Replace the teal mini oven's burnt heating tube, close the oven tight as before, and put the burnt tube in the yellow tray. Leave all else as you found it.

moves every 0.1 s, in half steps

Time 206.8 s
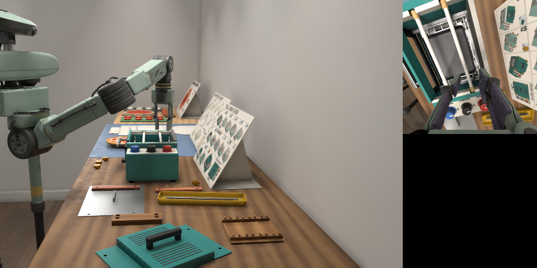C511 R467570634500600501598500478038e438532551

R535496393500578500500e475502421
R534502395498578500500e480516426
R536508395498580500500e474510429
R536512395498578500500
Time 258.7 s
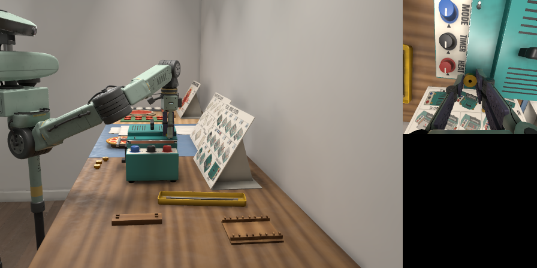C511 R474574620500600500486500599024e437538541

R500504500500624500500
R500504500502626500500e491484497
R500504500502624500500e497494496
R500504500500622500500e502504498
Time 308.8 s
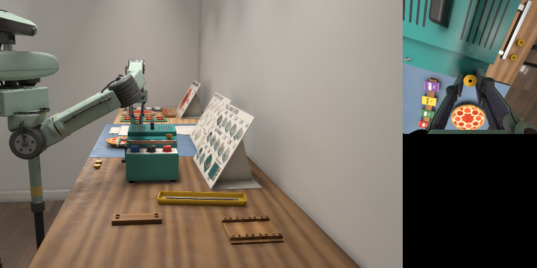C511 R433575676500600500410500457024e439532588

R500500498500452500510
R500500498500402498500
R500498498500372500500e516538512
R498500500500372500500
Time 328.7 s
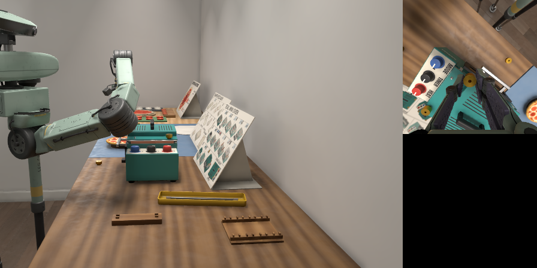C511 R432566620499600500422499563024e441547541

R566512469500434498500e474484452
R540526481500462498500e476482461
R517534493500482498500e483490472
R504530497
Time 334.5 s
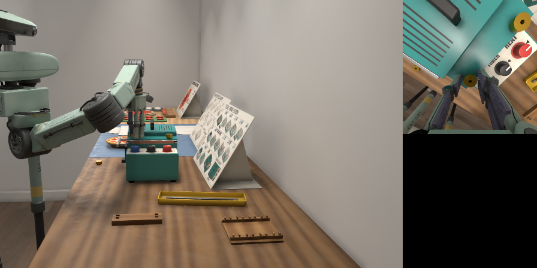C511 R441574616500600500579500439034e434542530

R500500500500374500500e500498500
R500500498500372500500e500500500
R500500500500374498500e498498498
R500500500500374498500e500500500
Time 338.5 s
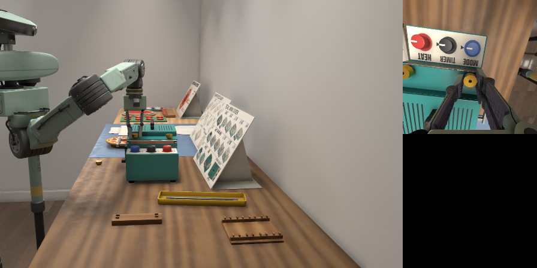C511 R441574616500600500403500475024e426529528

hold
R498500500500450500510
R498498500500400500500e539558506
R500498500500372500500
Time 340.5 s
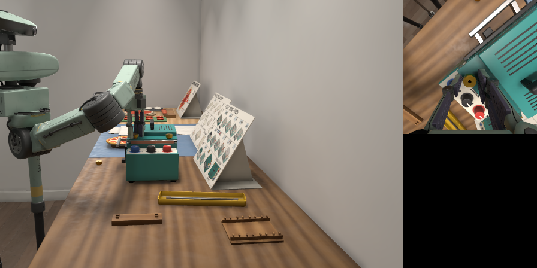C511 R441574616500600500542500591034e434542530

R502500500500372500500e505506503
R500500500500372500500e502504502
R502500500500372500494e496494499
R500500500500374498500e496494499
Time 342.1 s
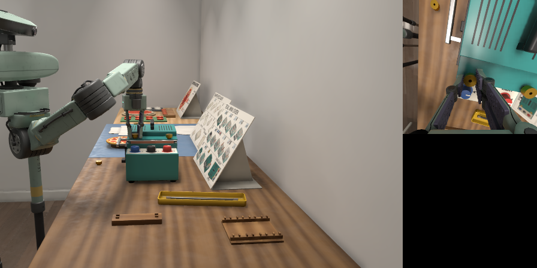C511 R441574616500600500597500525024e428533528

R500500502502626500500e498496498
R500500502502626500500e498498498
R500500502500626500500e502504502
R500500502500626500500e506510501
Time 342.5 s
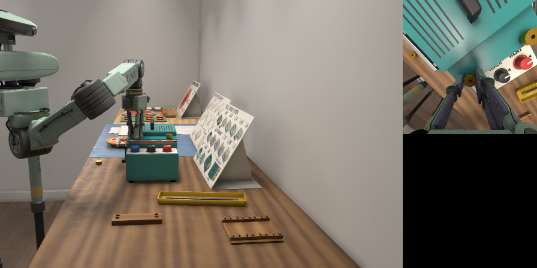C511 R441574616500600500581500441024e428532528

R500500502502628500500e500502500
R500500502502628500500e498498498
R500500502502628500500e500500498
R500500500502628502500e502502500
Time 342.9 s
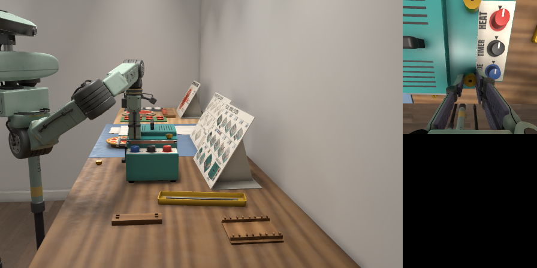C511 R441575616500600500504500400024e428532529

R500500500502628502500e502504500
R500500500502628500500e496496499
R500500500500630500500e496496499
R500500500500628500500e491488497
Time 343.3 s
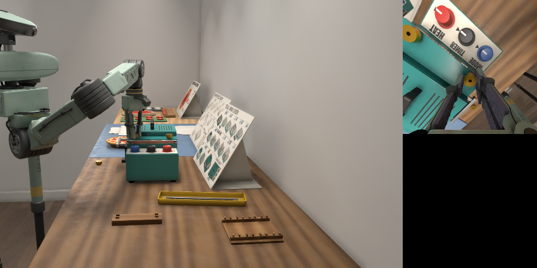C511 R441575616500600500424500435024e428532528

R500500500500620500500e489486498
R500500500500576500500
R500500500500530500500
hold
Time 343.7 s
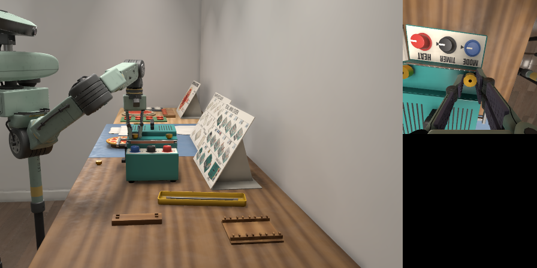C511 R441575616500600500403500474024e426529528

hold
R500500500500450500510
R500500500500400500500e539558506
R500500500500374500500
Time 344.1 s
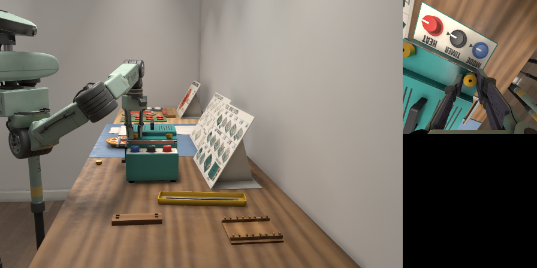C511 R441575616500600500423500436031e429535529

R500500498500376500500
R498500500500372500500e522536509
R498500500500372500500e507510503
R500500500500372498500e496490499
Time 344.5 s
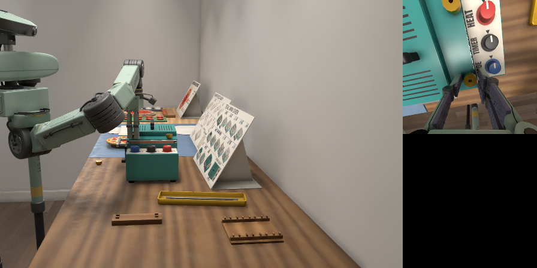C511 R441574616500600501503501400034e434543530

R500500500500374498500e498496500
R500500500498374500500e502504502
R500500500498372500500e500500500
R500500500500372500500e495492497
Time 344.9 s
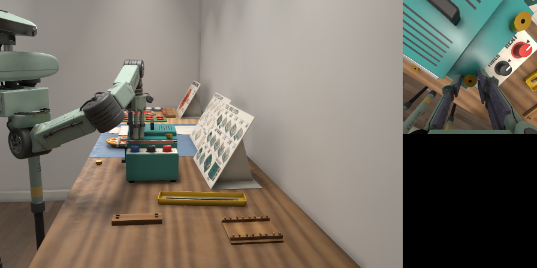C511 R441574616500600500579500439034e434542531

R500500498500374500500e497498496
R500500498500372500500e502506500
R500500500500374500500e502504500
R500500500500372500500e500500500
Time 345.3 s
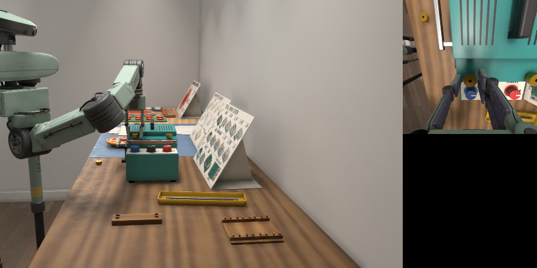C511 R441574616500600500597500523034e434542530

R500500500500372500500e498496498
R500500500500370500500e500500500
R500500500500374500500e500498500
R500500500500372498500e500500500
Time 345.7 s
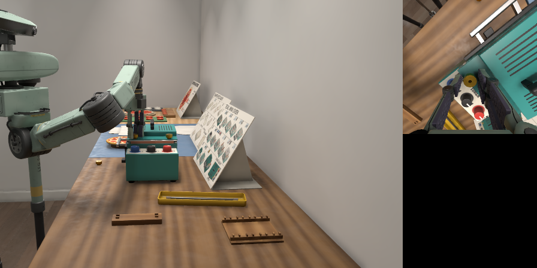C511 R441575616500600500542500591034e434542530

R502500500500374498500e504508501
R502500500500372500500e502504502
R500500500500374500494e496494499
R500500500500372500500e496492499
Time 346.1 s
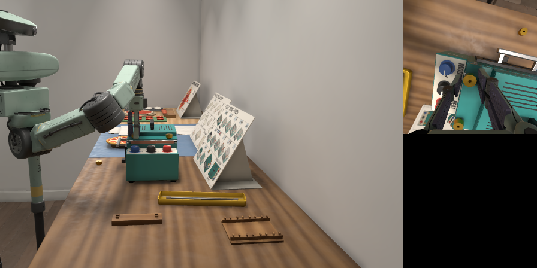C511 R441575616500600500455500589031e434542530

R500500500500390500487e500500500
R500500500500472500500
R500502500500564500500e472456488
R500500498500616500500
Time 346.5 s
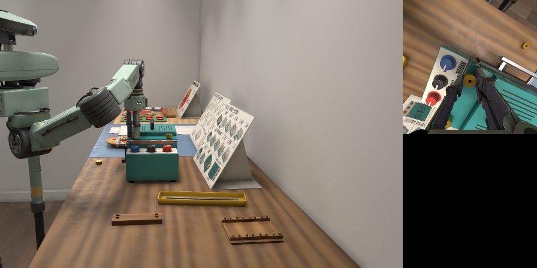C511 R441574616500600501453499588024e432538529

R500502498500626500495e468454491
R500502498498628500500e490484500
R500502498498628500500e498494502
R500502500500628500500e498498500
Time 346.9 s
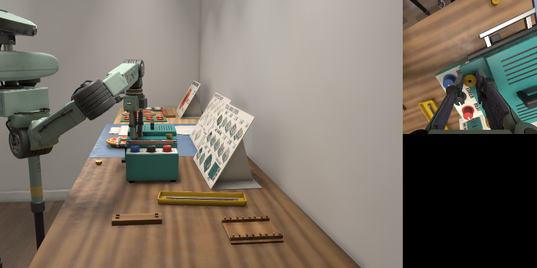C511 R441575616500600500540499592024e428533528

R500502498500630500500e500500500
R500502498500628502500e504508501
R498502498500626502500e504504501
R498502500500628502500e502504502
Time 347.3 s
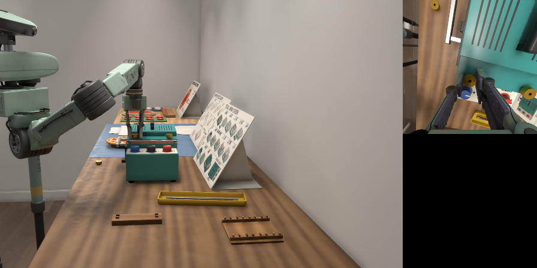C511 R441575616500600500597500526024e428533528

R498502500500628500500e498496500
R498502500500628502500e498498500
R498502500500626502500e504504499
R498502500500628502500e502502500
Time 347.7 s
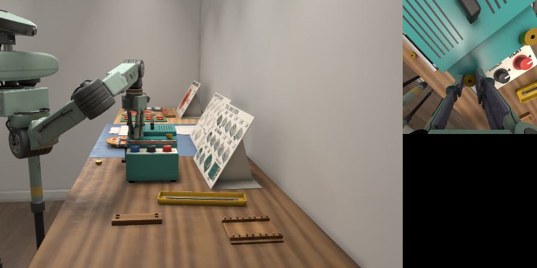C511 R441575616500600500581500441024e428532528

R498502500500628502500e500500500
R498502500500628502500e502504500
R500502500500626502500e504506499
R500502500500626502500e504506499
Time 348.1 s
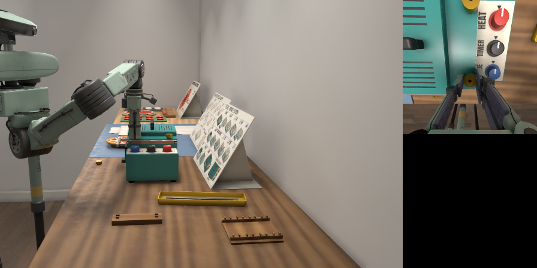C511 R441575616500600500503500400024e428532528

R500502500502626500500e504508499
R500502500502626500500e498500498
R500502500500626500500e496494499
R500502500500626500500e492488499
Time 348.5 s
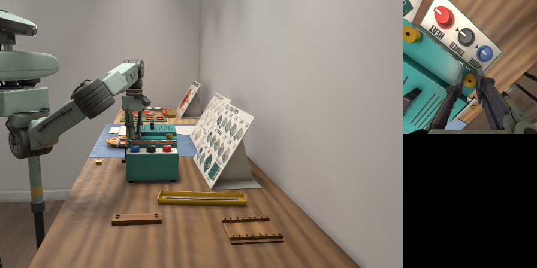C511 R441575616500600500425500434024e428532528

R500502500500620500500e489486498
R500502500500578500500
R500502500500532500500
hold
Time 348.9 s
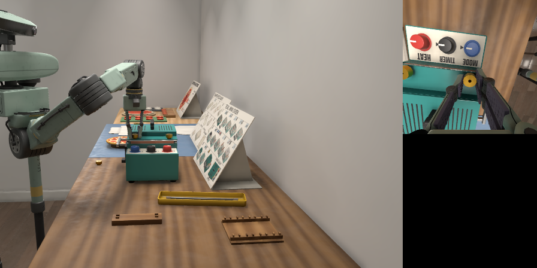C511 R441575616500600500403500475024e426529528

hold
R500500500500450500510e523532502
R500500502500400500500
R500498502500374500500
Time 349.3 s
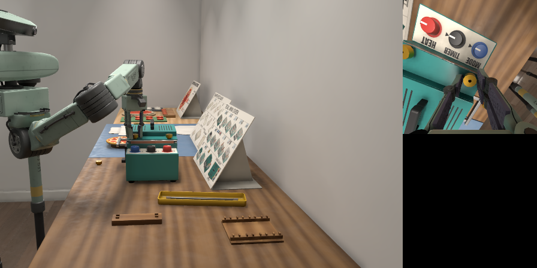C511 R441575616500600500423500436034e429535529

R500498500500370500500
R500500500500374500500e520532509
R500502502500374500500e505508503
R500500500500372500500e496492501
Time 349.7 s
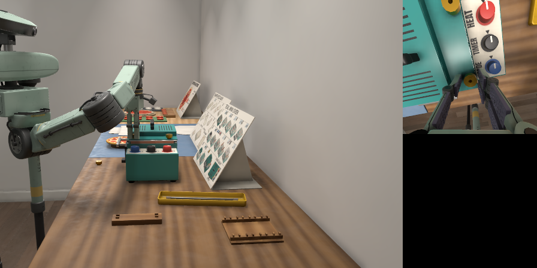C511 R441575616500600500502500400034e434542530

R500500500500374500500e500500498
R500500500500372498500e504506501
R498500500500372498500e502502502
R498500500500372500500e496492499
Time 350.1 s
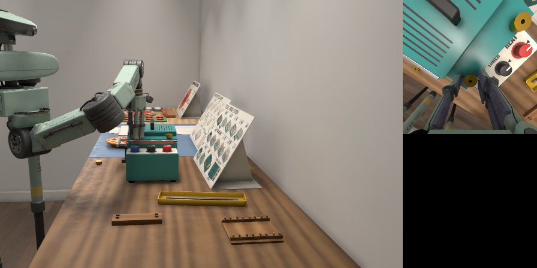C511 R441575616500600500580500440034e434542530

R500500498500374500500e498498498
R502500498500374500500e502506502
R500500500500370500500e500500502
R500500500500374498500e500500502
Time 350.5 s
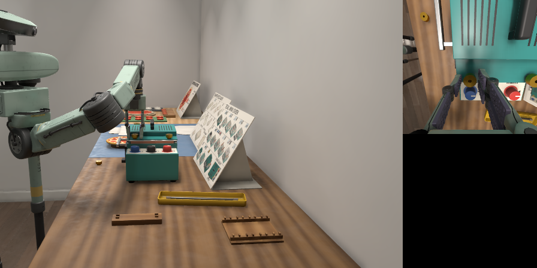C511 R441575616500600500597500525034e434542530

R500500500500376498500e500498500
R500500500500374500500e500500500
R500500500500372500500e498496498
R500500498500372500500e500502500
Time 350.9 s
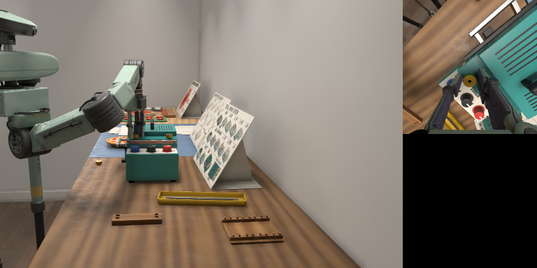C511 R441575616500600501542500591034e434542530

R500500498500372498500e505508503
R502500500500370500500e502504502
R502500500500374500494e496492499
R500500500500374498500e496492501
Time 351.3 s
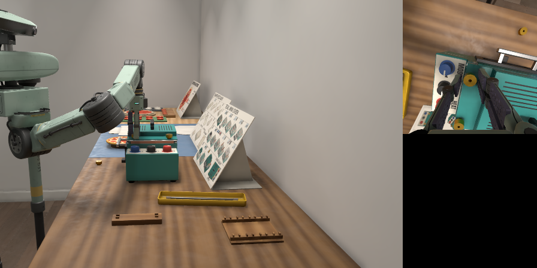C511 R441574616500600501455499589033e434542530

R500500500500388498480e500500500
R500500500500470500500
R500500502500560500500e474456492
R500500500500610500500
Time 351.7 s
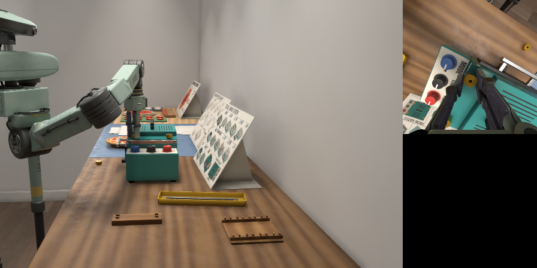C511 R441575616500600500451500587025e432539529

R500500500500620500500e472458492
R500500500500622500500e492488499
R500500500500620500500e500500500
R500500502500620500500e498496500
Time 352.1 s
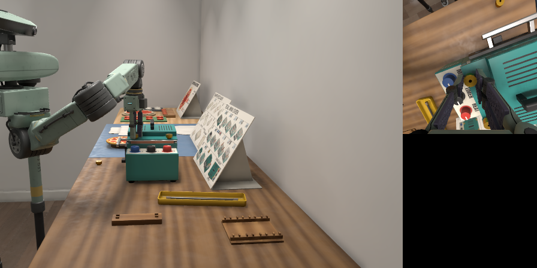C511 R441575616500600500534500594024e429534528

R500500502500620500500e500498500
R500500502500618500500e500500500
R500500500502620500500e500502500
R500500500502622500500e498500498
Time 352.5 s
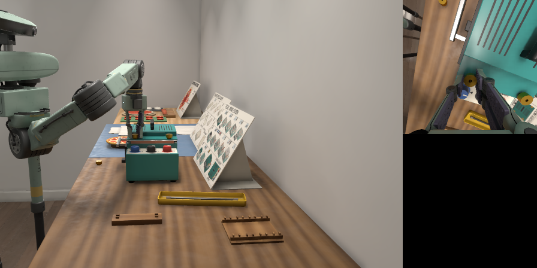C511 R441575616500600500592500538024e428533528

R500500500502622500500e502504500
R500500500500622500500e500500500
R500500500500620500500e502502500
R500500500500620500500e500498498
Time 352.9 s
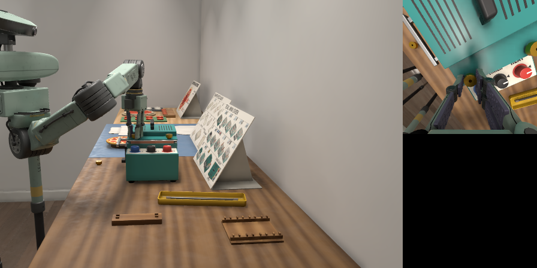C511 R441575616500600500590500456024e429533529

R500500500500622500500e502502500
R500500500500620500500e500500498
R500500500500622500500e496496499
R500500500502618500500e498498498
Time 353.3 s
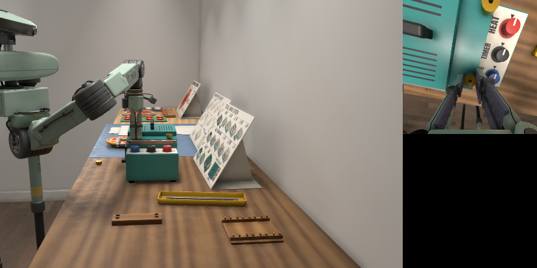C511 R441575616500600500525500403024e428533529

R500500500502610500500e506512499
R500500500500572500500e510516500
hold
R500500500500506500500
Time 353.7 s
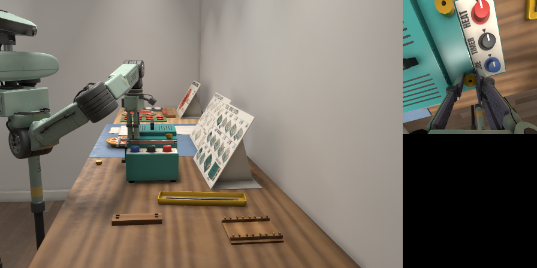C511 R441575616500600500483500401024e430535529

hold
hold
R500502500500512500500
R500502500500526500500
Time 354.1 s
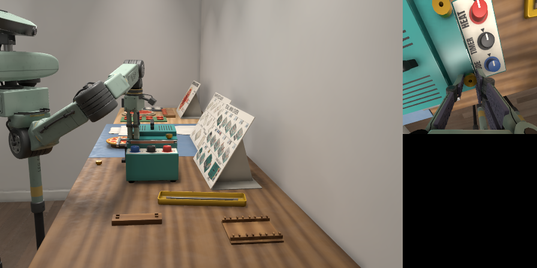C511 R441575616500600500478500403024e429534529

R500502500502534500500
R500502500502534500500e499502496
R500502500500534500500e510516498
R500502500500534500500
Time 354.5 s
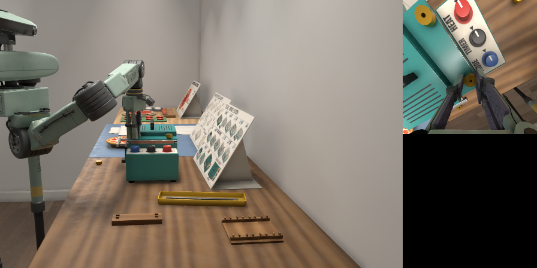C511 R441575616500600500455500411024e429534529

R500502500502534500500
R500502500502534500500e493494495
R500502500500532500500e504508497
R500502500500532500500e510516500
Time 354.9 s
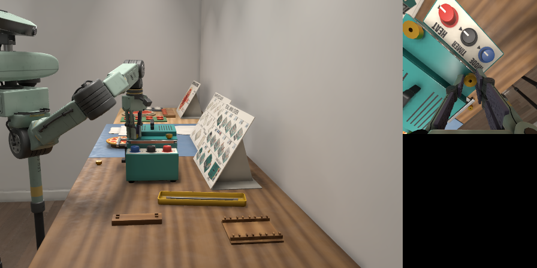C511 R441575616500600500435500424024e428533529

R500502500500534500500
R500502500500534500500
R500502500502534500500
R500502500502532500500
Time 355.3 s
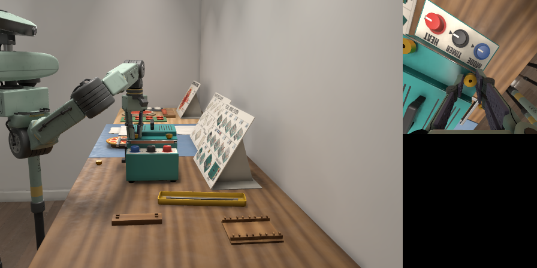C511 R441575616500600500419500441024e427532528

R500502500500526500500e493492497
R500502500500516500500
R500502500500512500500
R500500500500498500500
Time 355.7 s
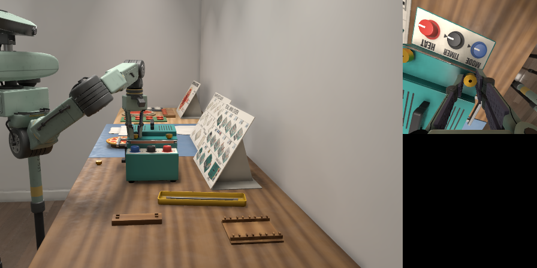C511 R441575616500600500413500451024e426530528

hold
hold
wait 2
R500500500500506500500e504506501
R500500500500512500500e508510501
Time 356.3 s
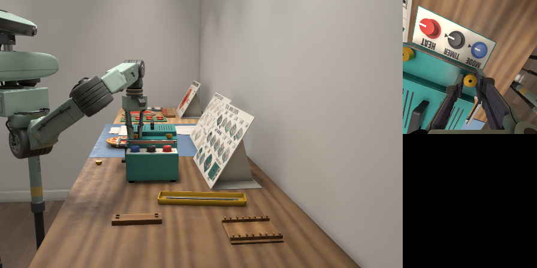C511 R441575616500600500414500449024e427531528

R500502500500518500500e508512501
R500502500500518500500e508512501
R500502500500512500500
hold
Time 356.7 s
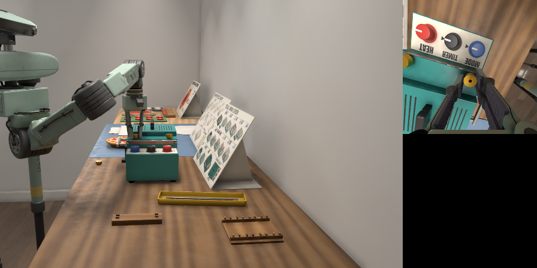C511 R441575616500600500409500458024e428533528

hold
R500502500500502500514
hold
hold
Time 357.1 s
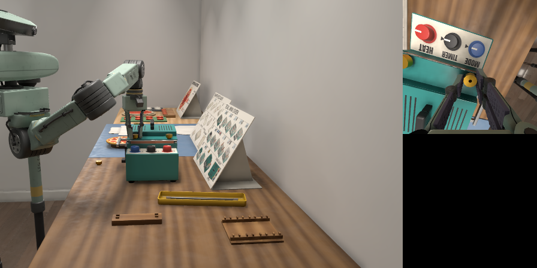C511 R441575616500600500409500459029e428533528

hold
hold
hold
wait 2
R500478500
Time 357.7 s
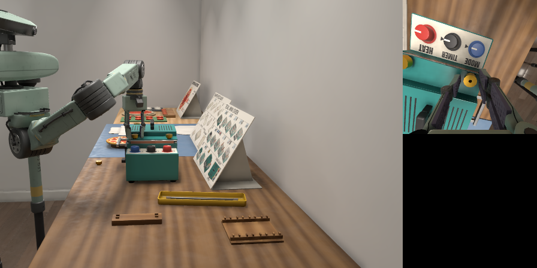C511 R441575616500600500409500459038e428533528

R498458500
R493454505500490500500
R484464513500474500500
R462480530500444500500e526510534
